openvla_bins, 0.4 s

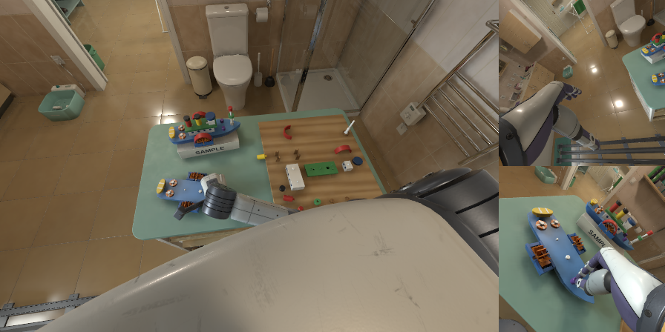R -128 104 676, 0 50 87, -40 -79 46, 0, tips 14 42 124, 17 53 126, 6 44 67, -10 41 60, -21 40 54. L -578 87 153, 0 50 87, 39 80 -46, 96, tips 15 12 123, 21 -106 124, 4 -106 125, -13 -107 122, -28 -104 102. Base. Head -23 60. Camera 707, 0 -50 -87

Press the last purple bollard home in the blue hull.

128 134 139 128 128 128 1 128 129 128 128 128 128 128 128 128 128 128 129 128 128 129 128 128 128 128 128 128 255 128 128 128 128 128 128 128 128 128 128 128 128 128 128 128 128 128 128 128 128
